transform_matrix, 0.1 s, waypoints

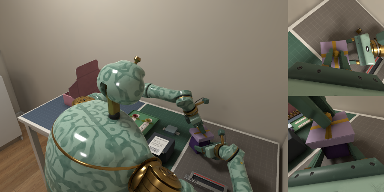R 572 -55 38, 23 83 -50, 96 -27 -1, 76. L 581 -25 121, 42 -32 -85, -59 -81 1, 21. Base. Camera -163 -506 779, 53 69 -49, 80 -61 1
right matrix: 0.142 0.962 0.233 0.572 0.482 -0.273 0.833 -0.055 0.865 -0.005 -0.502 0.038; gripper: 0.076
left matrix: 0.688 -0.589 0.423 0.581 -0.495 -0.808 -0.319 -0.025 0.530 0.010 -0.848 0.121; gripper: 0.021
base: 0.000 0.000 0.000

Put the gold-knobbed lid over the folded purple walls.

right matrix: 0.148 0.959 0.241 0.572 0.487 -0.283 0.826 -0.055 0.861 -0.005 -0.509 0.036; gripper: 0.074
left matrix: 0.704 -0.569 0.425 0.582 -0.476 -0.822 -0.311 -0.024 0.526 0.017 -0.850 0.102; gripper: 0.018
